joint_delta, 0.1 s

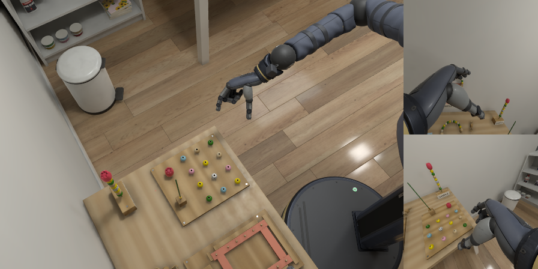R joints 15 57 -32 113 39 -39 77, 535 -222 156, 20 64 -75, 95 -30 0, 59, tips 15 -6 125, 15 93 126, 6 44 74, -10 40 66, -22 39 60. L joints 2 18 30 143 39 -63 51, 478 311 411, 75 -54 -38, -66 -62 -42, 96, tips 15 12 123, 21 -106 124, 4 -106 125, -13 -107 122, -28 -104 102. Torso joints 790. Base. Camera 595 351 1154, 3 -44 -90, -100 -2 -3

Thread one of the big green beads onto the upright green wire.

R516457479451486511478486t500510500i500489500m500500500r500500500l501500500 L500500500500500500500500 B500500500
